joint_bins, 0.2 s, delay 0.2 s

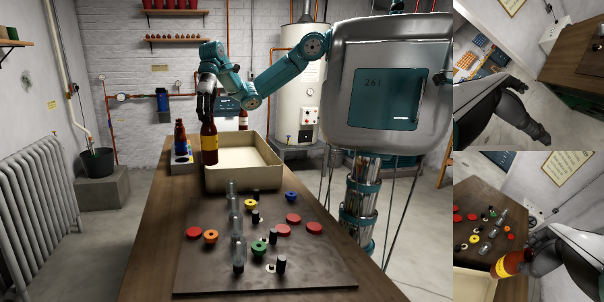R joints -5 48 44 112 64 -95 -13, 346 -519 281, 0 1 -100, 99 10 1, 26, tips 15 27 124, 24 68 125, 6 67 125. L joints 64 38 -68 125 38 -97 73, 436 129 260, 0 0 -100, -100 0 0, 96, tips 15 12 123, 21 -106 124, 4 -106 125. Torso joints 474. Base. Camera 1066 -166 453, -87 -35 -34, -37 93 -1

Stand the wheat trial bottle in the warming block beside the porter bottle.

120 131 152 104 135 121 97 29 128 128 128 128 128 128 128 128 128 128 128 128 128 128 128 128 255 128 128 128 128 128 128 128 128 128 128 128 128 128
